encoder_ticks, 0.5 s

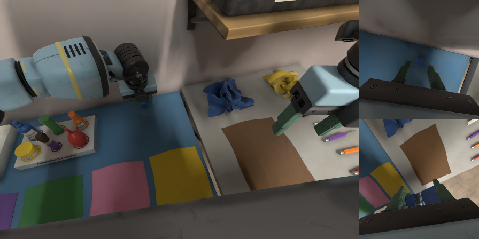R joints 131 64 -73 142 114 -102 89, 314 -250 232, 2 0 -100, -15 -99 0, 70. L joints 116 17 -101 80 -105 74 -106, 605 74 27, 23 5 -97, 13 -99 -2, 46. Torso joints 369. Base. Head -8 56. Camera 198 -10 479, 55 -8 -83, -14 -99 0
3541,2780,1214,3660,3343,886,3061,70,3372,2239,899,2959,854,2895,845,46,369,0,0,2048,1957,2684

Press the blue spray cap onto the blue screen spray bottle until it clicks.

3541,2780,1214,3660,3343,886,3061,70,3345,2224,890,2916,840,2868,828,41,369,0,0,2048,1956,2684
